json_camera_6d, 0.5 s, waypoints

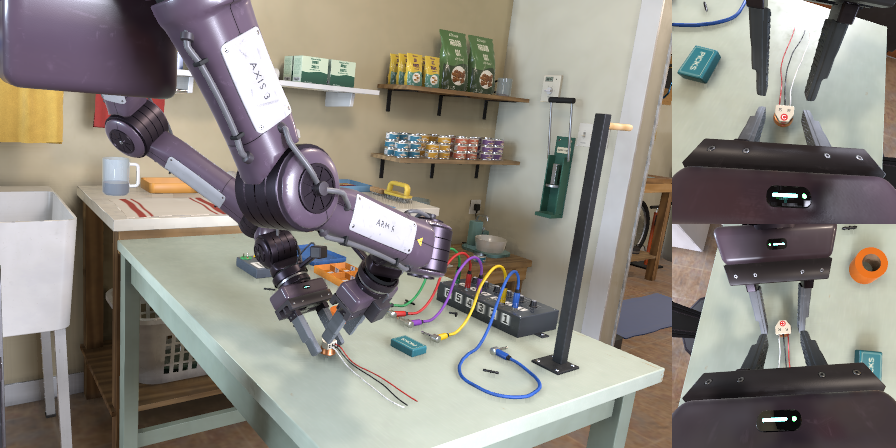R 7 189 1015, -43 73 52, 66 -13 74, 46. L -18 217 1041, 47 82 -32, -66 9 -75, 52. Base. Camera 448, 8 -98 -20
{"right": {"position": [0.007, 0.189, 1.015], "rotation": [-0.610, -0.667, 0.429, 0.664, -0.134, 0.736], "gripper": 0.046}, "left": {"position": [-0.018, 0.217, 1.041], "rotation": [0.586, -0.567, -0.579, -0.658, 0.086, -0.749], "gripper": 0.052}, "base": [0.000, 0.000, 0.000]}

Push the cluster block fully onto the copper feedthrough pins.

{"right": {"position": [0.039, 0.145, 0.983], "rotation": [-0.655, -0.626, 0.423, 0.692, -0.272, 0.668], "gripper": 0.046}, "left": {"position": [-0.043, 0.168, 1.057], "rotation": [0.585, -0.567, -0.580, -0.658, 0.086, -0.748], "gripper": 0.052}, "base": [0.000, 0.000, 0.000]}
